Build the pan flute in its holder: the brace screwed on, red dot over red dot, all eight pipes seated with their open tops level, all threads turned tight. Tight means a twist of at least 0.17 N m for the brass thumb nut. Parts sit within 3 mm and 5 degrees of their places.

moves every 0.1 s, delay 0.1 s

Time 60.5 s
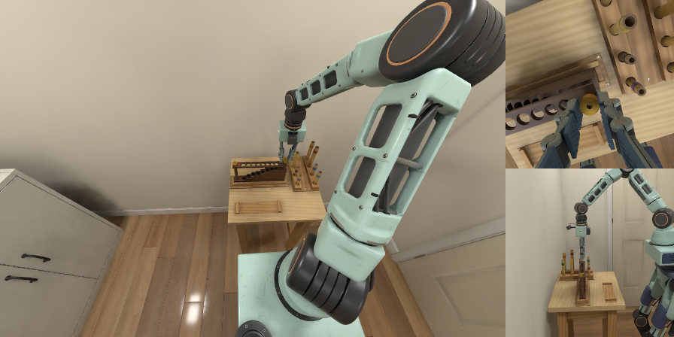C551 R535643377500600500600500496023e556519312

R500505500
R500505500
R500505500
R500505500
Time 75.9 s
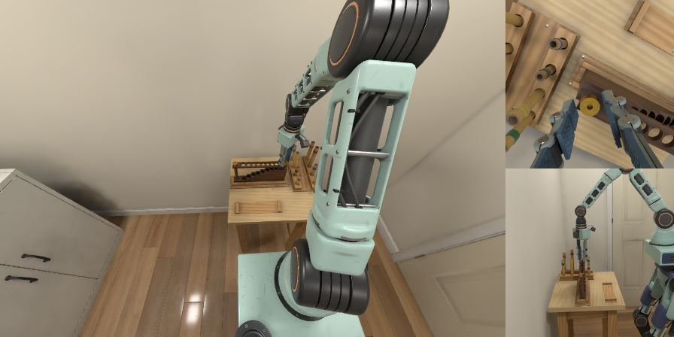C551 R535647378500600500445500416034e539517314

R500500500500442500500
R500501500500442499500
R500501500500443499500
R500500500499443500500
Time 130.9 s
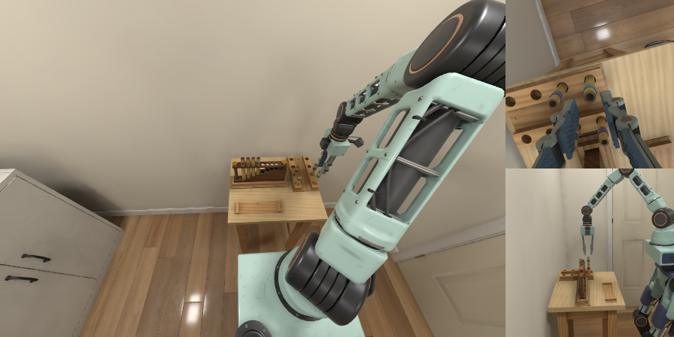C551 R578650370499600500504500400031e564520308

hold
hold
hold
R500510500
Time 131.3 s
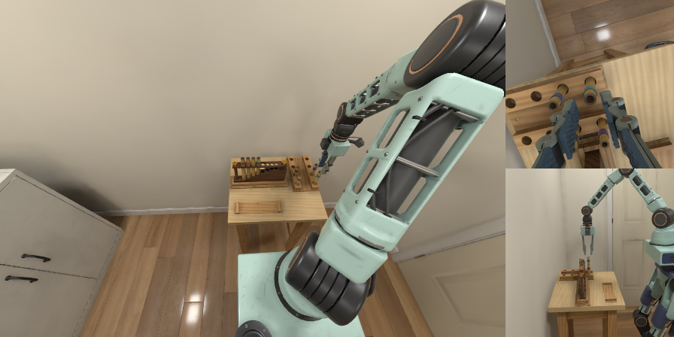C551 R578650370500600500504500400030e564520308

R499518500
R499520500
R500515499
R500509499
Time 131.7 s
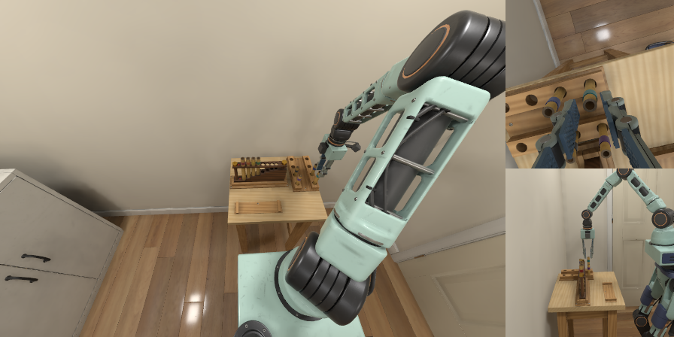C551 R577658370500600500504500400031e566523312

R500503500
hold
R500500500500500500478
hold
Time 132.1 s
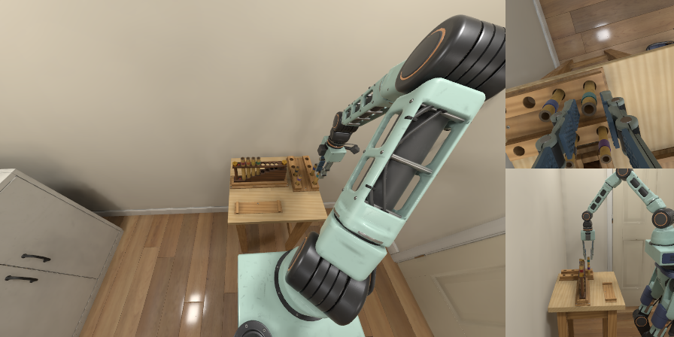C551 R577659370500600500504500400030e566524312

hold
hold
hold
hold
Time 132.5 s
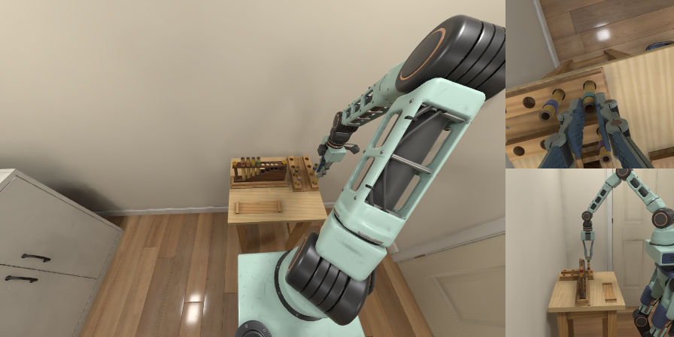C551 R577658370500600500504500400016e566524312

hold
hold
R500489500
R500478500
R498465500
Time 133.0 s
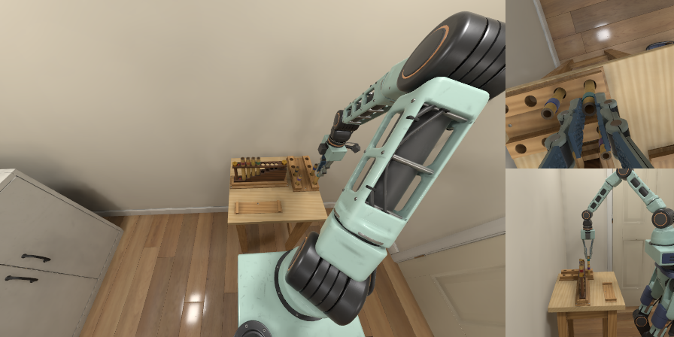C551 R577654370500600500504500400016e565521309

R495458501
R486455502
R478457502
R470462503
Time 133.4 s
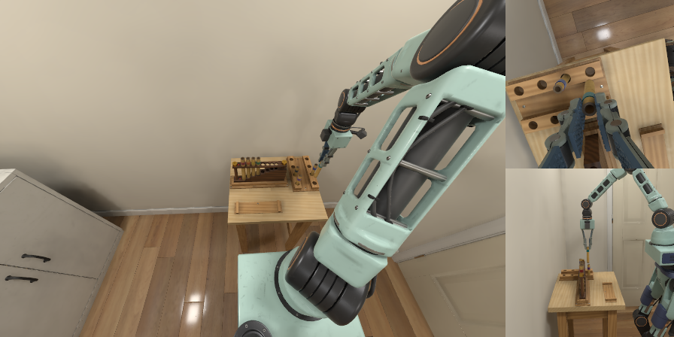C551 R572635371500600501504501400016e558513301

R465466504
R460473504
R457477505
R455480505
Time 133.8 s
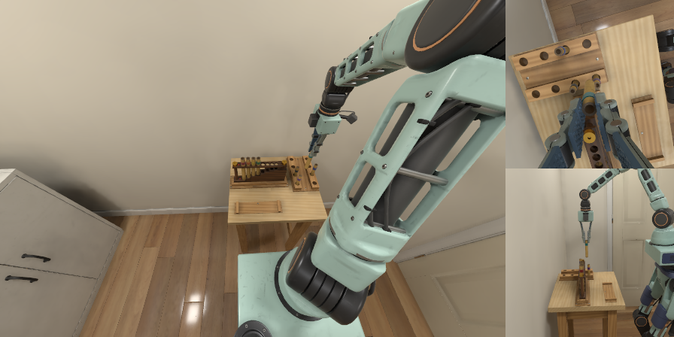C551 R555622372501600500504500400016e549508296

R454483505
R453487505
R452490505
R451494505
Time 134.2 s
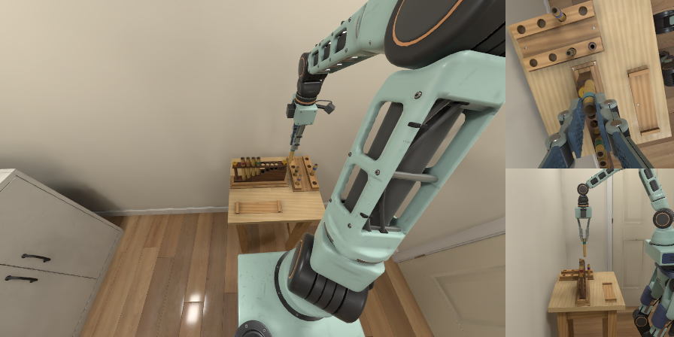C551 R534616374501600500504500400016e542507296

R452497505
R454501505
R459505504
R471510503
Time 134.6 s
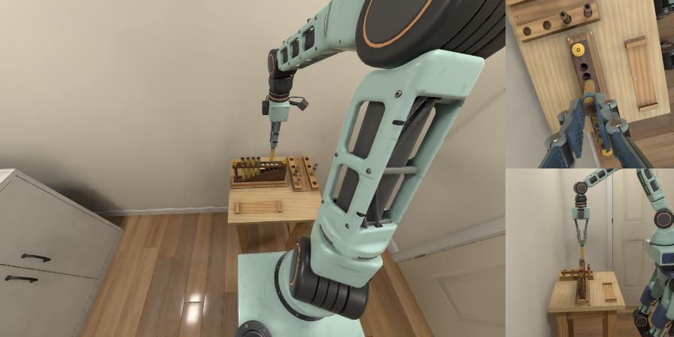C551 R515616376501600500504500400016e537508301

R483511502
R494508501
hold
R500500500
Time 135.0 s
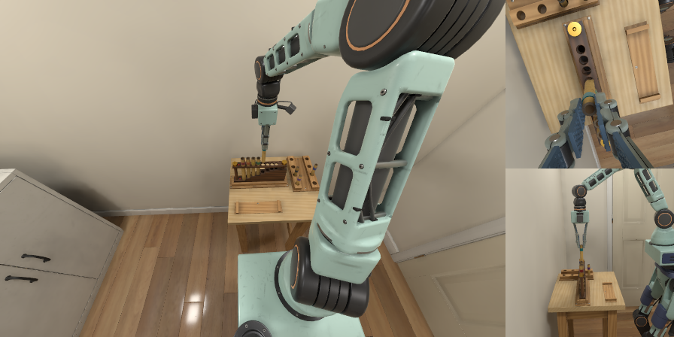C551 R510620377500600500504500400016e536510303

R500499500
hold
hold
R501506500
R501511500
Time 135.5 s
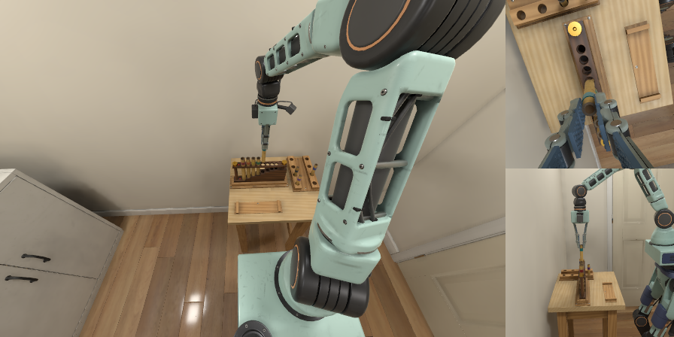C551 R510620377500600500504500400016e536510303

R500514500
R500515500e505504507
R500521500
R500528500
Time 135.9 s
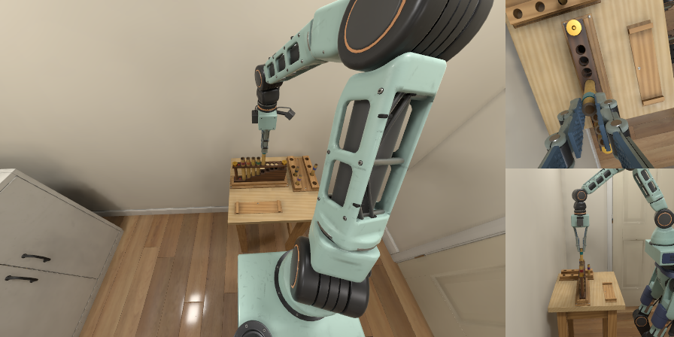C551 R510626377500600500504500400016e537512307

R500533500
R500531500
R500525500
R500520500
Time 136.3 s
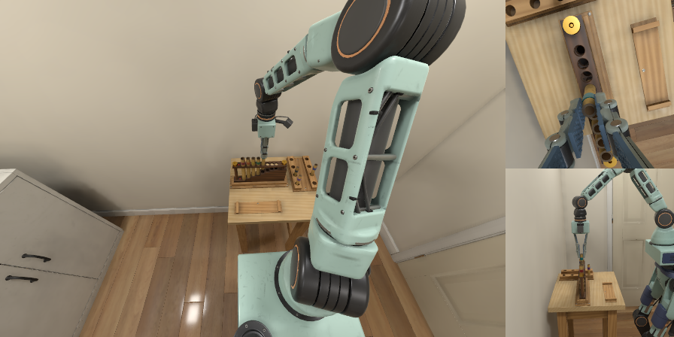C551 R510635377500600500504500400016e537515312

R500518500
R500518500
R500517500
R500516500
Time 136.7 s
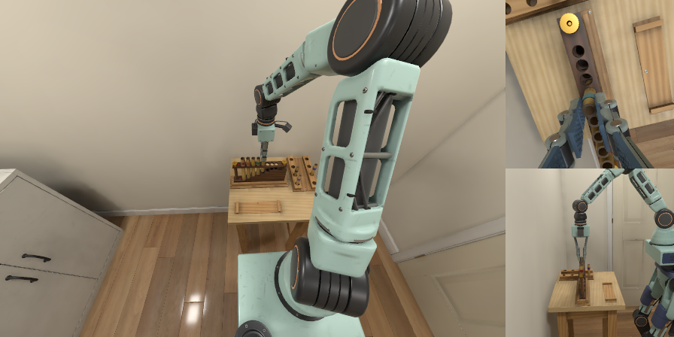C551 R510639377500600500504500400016e537516313

R500515500
R500515500
R500516500
R500515500
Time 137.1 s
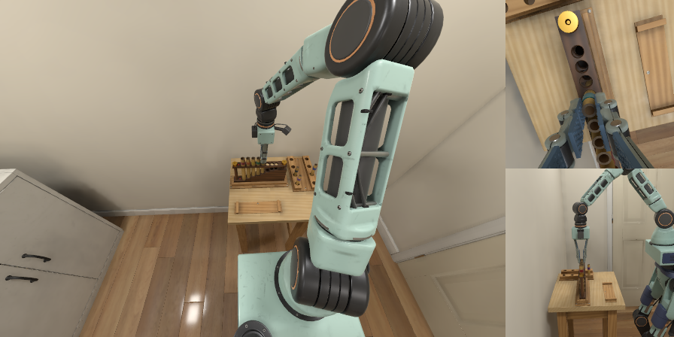C551 R510642377500600500504500400016e537517315

R500512500
hold
hold
R500505500
R500501500
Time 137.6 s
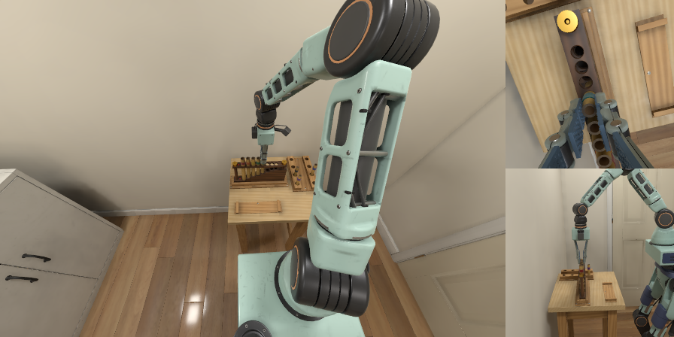C551 R510642377500600500504500400016e537517315

R500499500
R500498500500500501514
hold
hold
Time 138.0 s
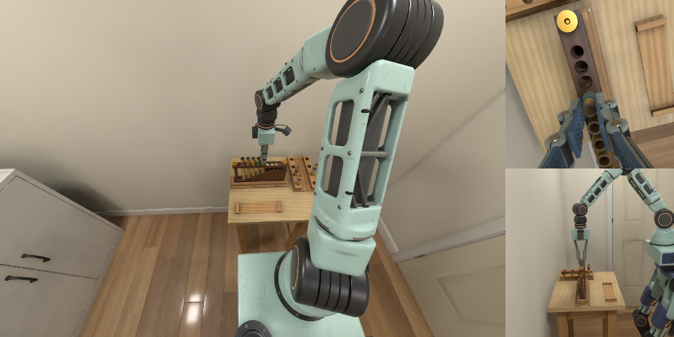C551 R510642377500600500504500400024e537517314

hold
hold
hold
R500492500
R501484500
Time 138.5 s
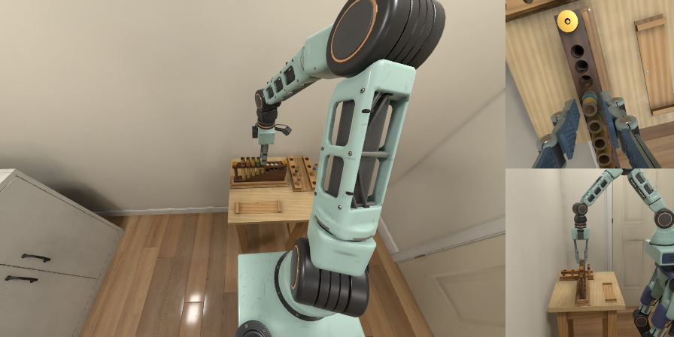C551 R510641377500600500504500400030e538516313

R507485500
R514491502
R527498503
R538503504
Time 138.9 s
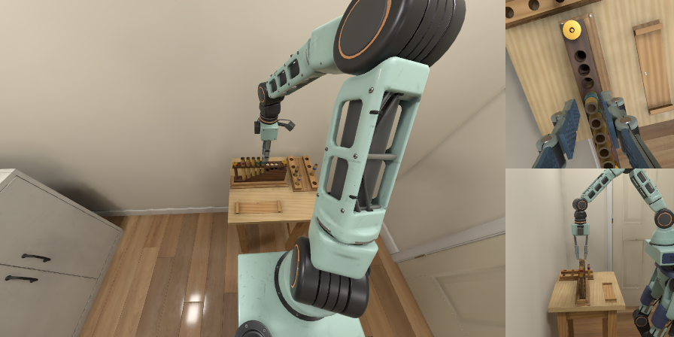C551 R514636377499600500504500400030e540515310

R546507504
R548510505500500499500
R550511505
R549511505
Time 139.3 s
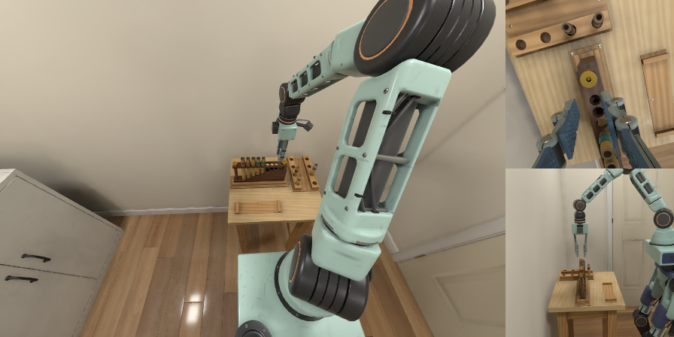C551 R534639379500600500504500400030e548516311

R549512505
R549514505
R548514505
R547514504
